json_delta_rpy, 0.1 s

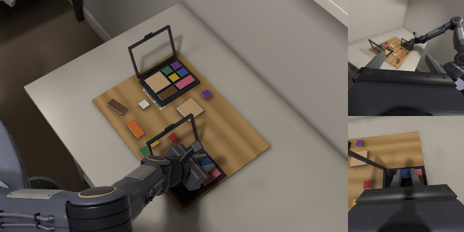R 601 -257 39, 74 11 -67, 14 -99 0, 25. L 364 252 321, 47 -84 -26, -80 -53 27, 110. Base. Camera 259 -639 1110, 27 44 -86, 87 -49 3

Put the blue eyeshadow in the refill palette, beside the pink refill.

{"right": {"grip": 0.36}}
